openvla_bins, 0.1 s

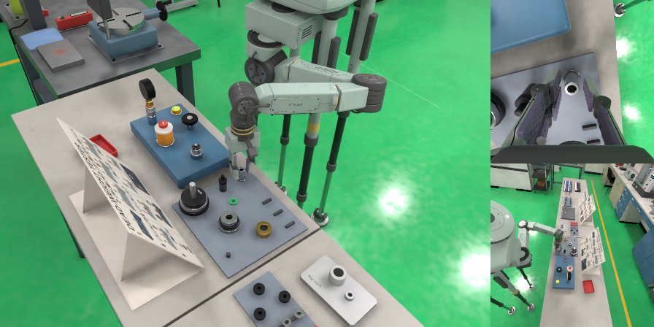R -11 16 1227, -2 72 70, 93 -23 27, 31. Base. Camera 908, 2 -72 -70

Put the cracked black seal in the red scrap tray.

128 122 123 128 128 128 75 128 128 128
